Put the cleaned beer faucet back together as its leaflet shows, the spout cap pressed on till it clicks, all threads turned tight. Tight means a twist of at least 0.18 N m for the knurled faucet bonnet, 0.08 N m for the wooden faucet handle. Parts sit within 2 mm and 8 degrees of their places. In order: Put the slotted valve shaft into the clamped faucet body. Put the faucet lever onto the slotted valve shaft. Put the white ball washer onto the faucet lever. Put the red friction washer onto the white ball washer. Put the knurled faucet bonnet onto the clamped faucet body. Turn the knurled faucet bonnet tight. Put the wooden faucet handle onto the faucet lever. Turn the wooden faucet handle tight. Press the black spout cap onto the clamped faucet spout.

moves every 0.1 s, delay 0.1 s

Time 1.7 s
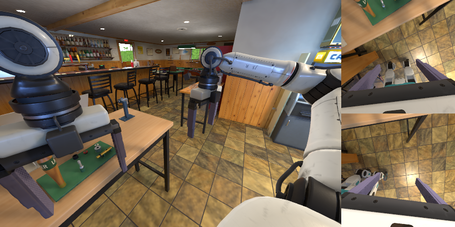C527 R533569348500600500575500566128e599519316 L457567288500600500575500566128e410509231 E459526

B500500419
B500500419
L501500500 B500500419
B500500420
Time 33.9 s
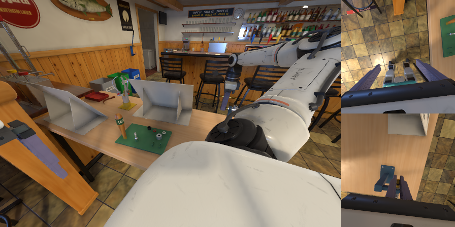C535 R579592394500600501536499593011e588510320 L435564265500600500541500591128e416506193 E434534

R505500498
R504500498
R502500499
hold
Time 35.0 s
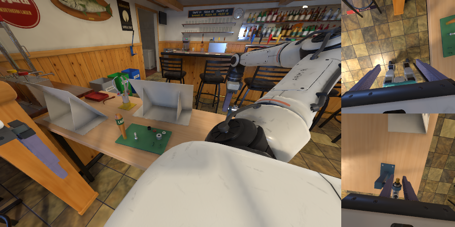C535 R580592393500600501536499593030e588510319 L435564265500600500541500591128e416506193 E434534

R499493500
R498481499
R493476497e495488497
R483479495
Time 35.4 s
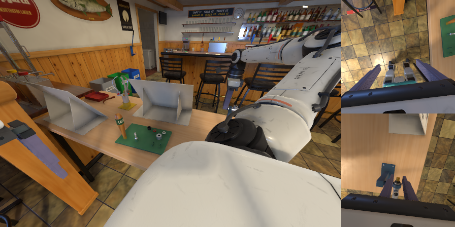C535 R579586393500600501536499593030e587507318 L435564265500600500541500591128e416506193 E434534

R470488492
R458497489499499500500
R451503487
R449505486500499500500
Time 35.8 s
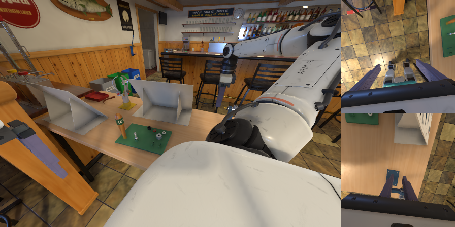C535 R562583388500600500536500593030e585502318 L435564265500600500541500591128e416506193 E434534

R449504486e490492506
R449504486500499501500e488492509
R449505487e487495512
R449504487499499501500e486498514
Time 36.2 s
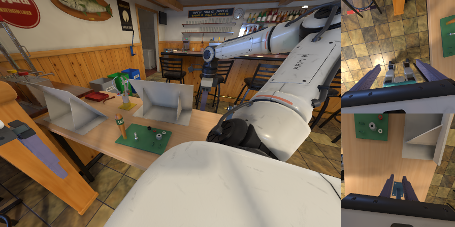C535 R539585382501600501534499594030e580499321 L435564265500600500541500591128e416506193 E434534

R449504486e484499516
R450504486500499501500
R450504486
R449504487500499501500
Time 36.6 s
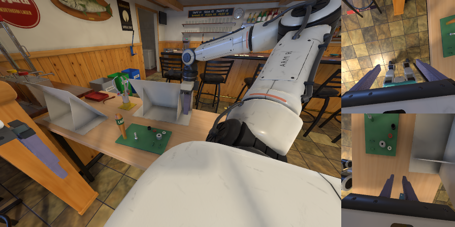C535 R516587375500600500533499594030e572499329 L435564265500600500541500591128e416506193 E434534

R449504487
R449504487500499500500e472505522
R450504486e468504521
R450504487500499501500e466503519
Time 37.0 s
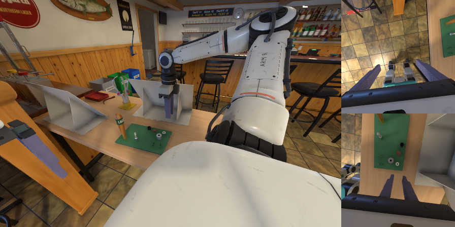C535 R493588369501600500532499595030e559501339 L435564265500600500541500591128e416506193 E434534

R449504488e462500515
R449503487500499501500e457496511
R449504487500499501500e454494506
R449506487500499501500e452494502
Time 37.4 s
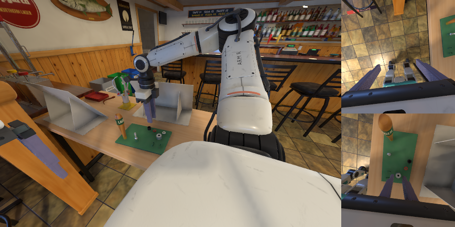C535 R471591363501600500531499595030e539499344 L435564265500600500541500591128e416506193 E434534

R455512489e456497500
R466518492500499501500e465501501
R477521495e475504501
R486522498e483506502
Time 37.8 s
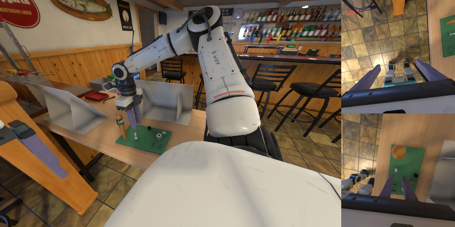C535 R455598358501600500530500595030e522500345 L435564265500600500541500591128e416506193 E434534

R493516499e491505502
R497507500e498502501
Re501500500
hold
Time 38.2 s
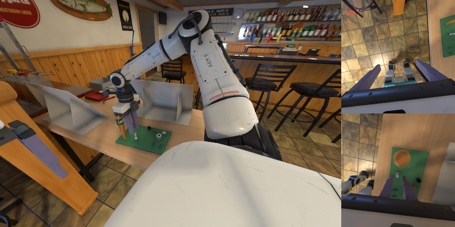C535 R453602358501600500530500596030e519501345 L435564265500600500541500591128e416506193 E434534

hold
R500508499
R500515499
R501517499
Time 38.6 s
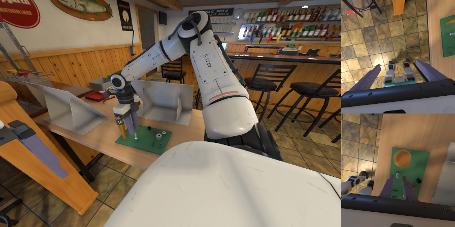C535 R453606358501600500529500596030e518502346 L435564265500600500541500591128e416506193 E434534

R500515500500500501500
R500511500
R500507500
R500504500
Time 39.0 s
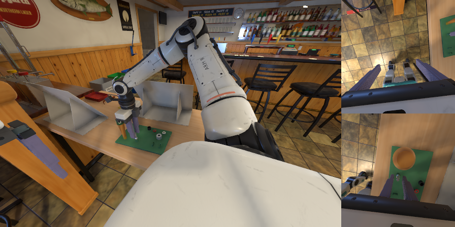C535 R453611358500600500529500596030e517504347 L435564265500600500541500591128e416506193 E434534

hold
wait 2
R500500500500500500494
hold
hold
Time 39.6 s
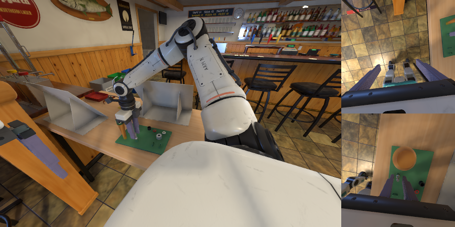C535 R453611358500600500530500596029e517504347 L435564265500600500541500591128e416506193 E434534

hold
R500500500500500500494
hold
R500500500500500500494
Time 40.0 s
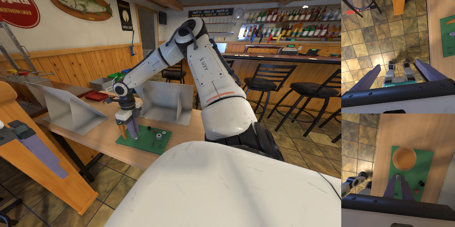C535 R453611358500600500530500596018e517504347 L435564265500600500541500591128e416506193 E434534

hold
R500500500500500500496
hold
R500500500500500500497
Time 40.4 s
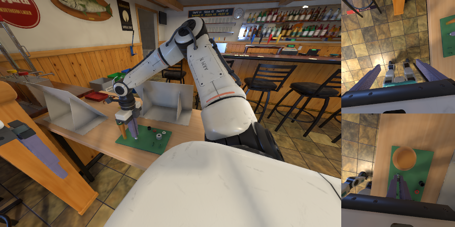C535 R453611358500600500530500596009e517504347 L435564265500600500541500591128e416506193 E434534

hold
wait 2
R500492500
R500483500
R501477500
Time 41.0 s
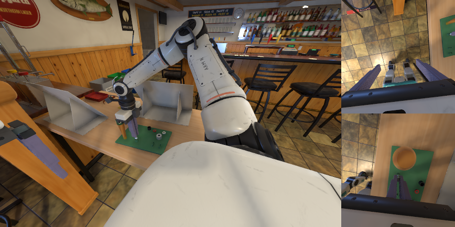C535 R453609358500600500530500596008e518503346 L435564265500600500541500591128e416506193 E434534

R503476500e509490495
R512475502e518490496
R524476506e530493498
R538480509e541497499
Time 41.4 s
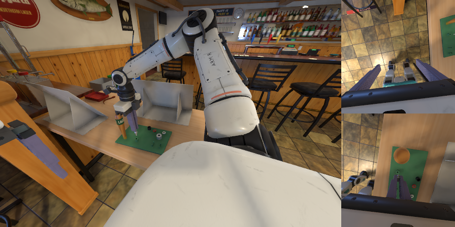C535 R457598359499600500530500596008e527499345 L435564265500600500541500591128e416506193 E434534

R547485510500501499500
R549487510
R550487511500501499500
R550488511e547504488
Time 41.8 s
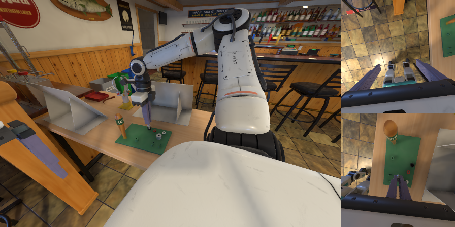C535 R477591363499600500531500595008e550502343 L435564265500600500541500591128e416506193 E434534

R551488510500501499500e541498481
R551487511e536494477
R551487511500501499500e532492475
R551487511500502499500e529492474
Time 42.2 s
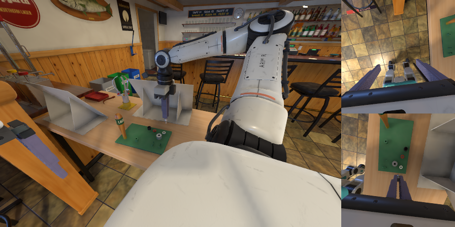C535 R499585368499600500532500595008e568500334 L435564265500600500541500591128e416506193 E434534

R551486511e525493473
R551486512500501499500e522495474
R551487512500501499500e520497476
R551487511e522505480
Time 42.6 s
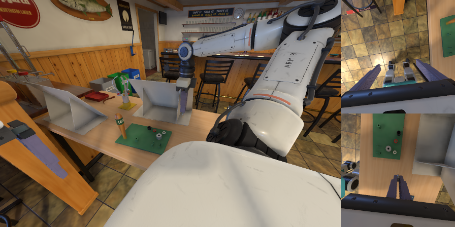C535 R522580373499600500533501594008e579499322 L435564265500600500541500591128e416506193 E434534

R550486511500501499500e522511483
R550487511e521515486
R550487512500501499500e519516488
R550487512500502499500e513510489
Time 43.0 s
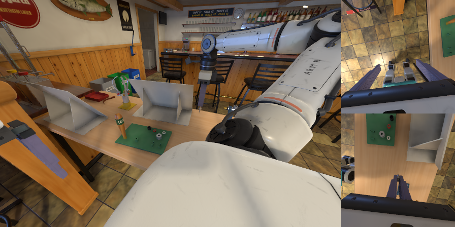C535 R544574378499600499534501594008e589505315 L435564265500600500541500591128e416506193 E434534

R550487511
R549487511
R549488511501501499500
R547492511
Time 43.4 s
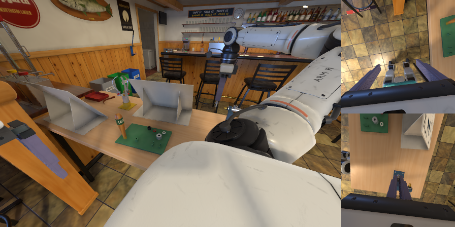C535 R567568383499600499536501593008e592507312 L435564265500600500541500591128e416506193 E434534

R543497510
R538503508500501499500
R532506507
R526507506
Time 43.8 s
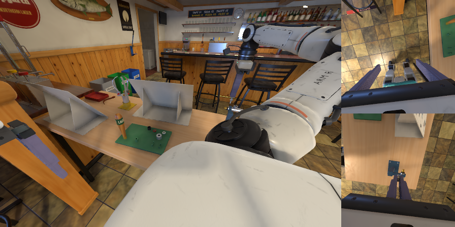C535 R585568387499600500537501593008e593511313 L435564265500600500541500591128e416506193 E434534

R520507505
R511505503
hold
hold
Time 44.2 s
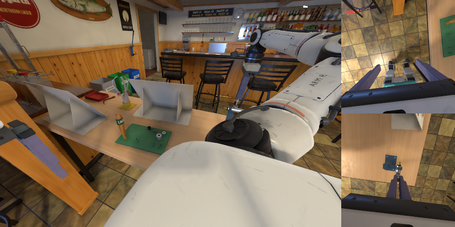C535 R592571388499600500538500593008e593512314 L435564265500600500541500591128e416506193 E434534

hold
hold
R500502500
R500504500
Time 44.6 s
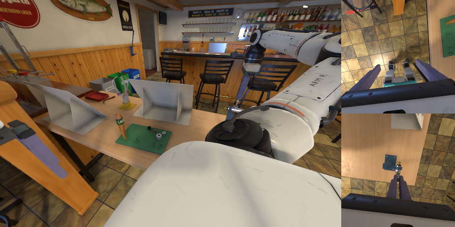C535 R592571388500600500537500593008e593512314 L435564265500600500541500591128e416506193 E434534

R500505500
R500505500
R500505500
R500505500
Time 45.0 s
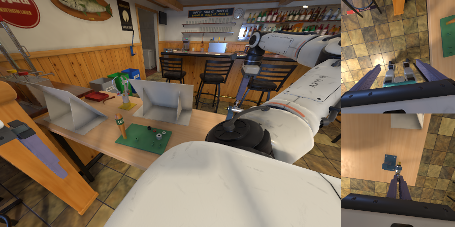C535 R592573389500600500538500593008e594513314 L435564265500600500541500591128e416506193 E434534

R500505500
R500505500
R500505500e500499499
R500505500e500499499
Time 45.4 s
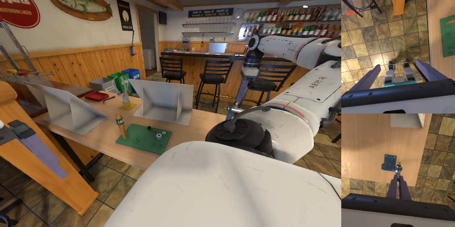C535 R592576389500600500537500593008e594514314 L435564265500600500541500591128e416506193 E434534

R500505499e501501499
R500505500e501502499
R500505500e501502499
R500505500e500500500
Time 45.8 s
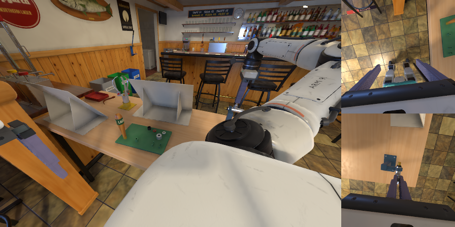C535 R592578388500600500538500593008e594514313 L435564265500600500541500591128e416506193 E434534

R500505500e501502500
R501505500e501502500
hold
hold
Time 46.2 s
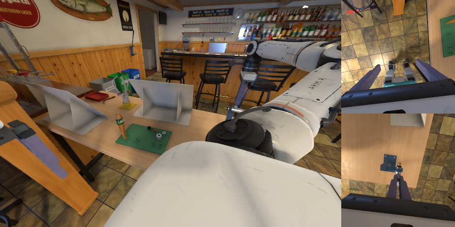C535 R592580388499600500537500593008e595515313 L435564265500600500541500591128e416506193 E434534

hold
hold
R500500500500500500528
hold
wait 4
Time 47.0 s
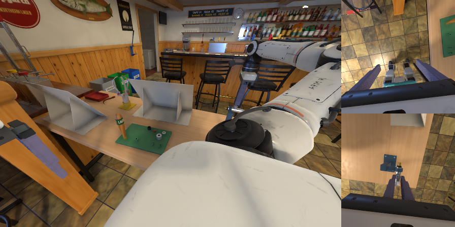C535 R592580388499600500537500593036e595515313 L435564265500600500541500591128e416506193 E434534

R500498500
R500488500
R499477500500499500500
R492476499500497500500
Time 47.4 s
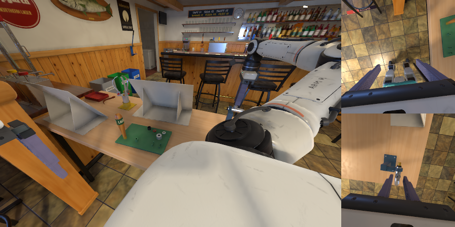C535 R592576388500600500537500593036e594513313 L435564265500600500541500591128e416506193 E434534

R482482497500494500500
R469494495500489500500
R457506493500485500500
R450512492500484500500
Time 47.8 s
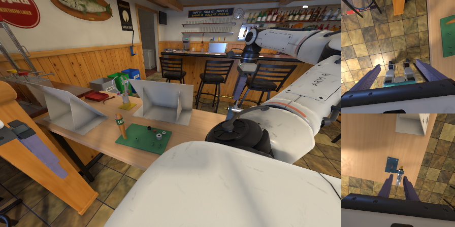C535 R582570387500600500525500597036e593511313 L435564265500600500541500591128e416506193 E434534

R449513491500483501500
R449513492500482501500e496501508
R448514492499482500500
R448514491499482500500
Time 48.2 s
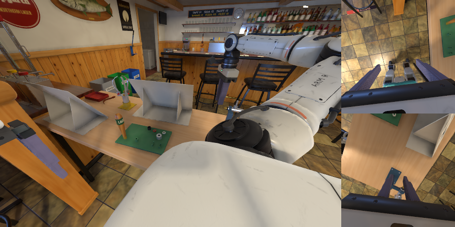C535 R559576383500600500498500600036e591512317 L435564265500600500541500591128e416506193 E434534

R448513492500483501500
R449513492500483501500
R449513492500482501500
R448513492500482501500
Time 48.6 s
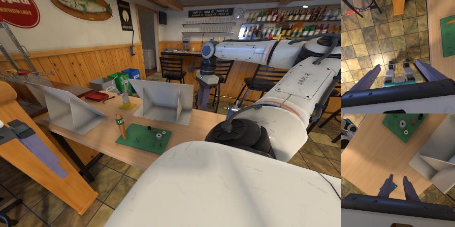C535 R536582379501600500471500596036e586515326 L435564265500600500541500591128e416506193 E434534

R448513492500483501500
R448514491500483501500
R450516492500483500500
R455521493500485500500
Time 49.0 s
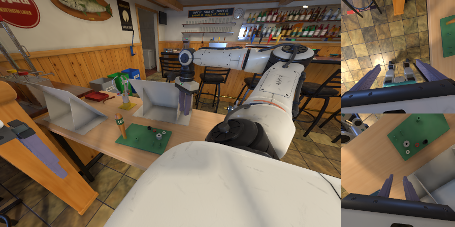C535 R512588375500600500446500584036e576522340 L435564265500600500541500591128e416506193 E434534

R461525494500488501500
R470526495500492501500
R478526497500495500500
R484528498
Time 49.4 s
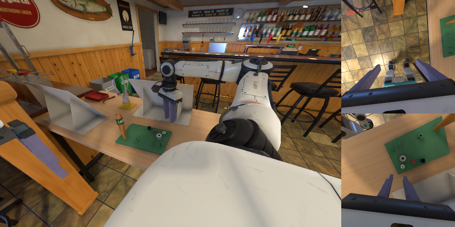C535 R497599372501600500433500574036e566531348 L435564265500600500541500591128e416506193 E434534

R487529498500499501500
R490527498500499501500
R493522499
R497513500
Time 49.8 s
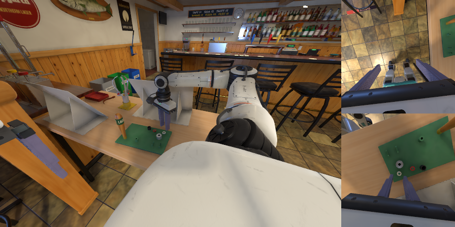C535 R491612372500600500432500573036e562536350 L435564265500600500541500591128e416506193 E434534

hold
hold
R500499500
hold
hold
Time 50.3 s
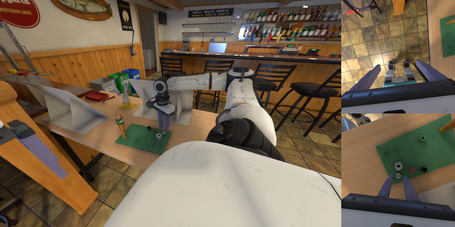C535 R491614372500600500432500573036e562536351 L435564265500600500541500591128e416506193 E434534

R499507499
R499514499
R499514500
R500509500
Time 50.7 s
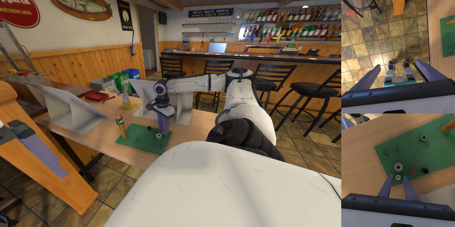C535 R490618371500600500432500573036e561537351 L435564265500600500541500591128e416506193 E434534

R500505500
hold
hold
hold
R500499500501500500495
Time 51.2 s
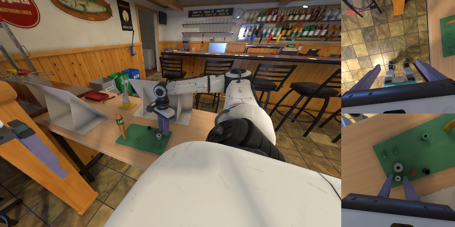C535 R490619371500600500432500573036e561537351 L435564265500600500541500591128e416506193 E434534

hold
hold
hold
R500500500500500500495
